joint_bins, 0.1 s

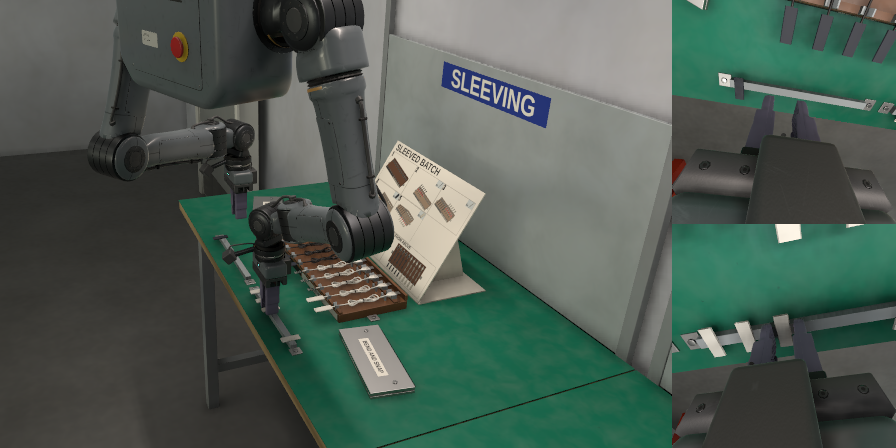R joints 2 20 -72 94 -28 -74 121, 133 -7 24, 0 0 -100, -35 -94 0, 23. L joints -26 -6 13 115 -13 -89 -21, 272 287 116, 0 0 -100, -34 -94 0, 23. Torso joints 638. Base. Camera -681 -1003 809, 65 64 -41, 71 -70 4

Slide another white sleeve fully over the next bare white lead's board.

128 128 128 128 128 128 128 0 128 128 128 128 128 128 128 63 128 128 128 128
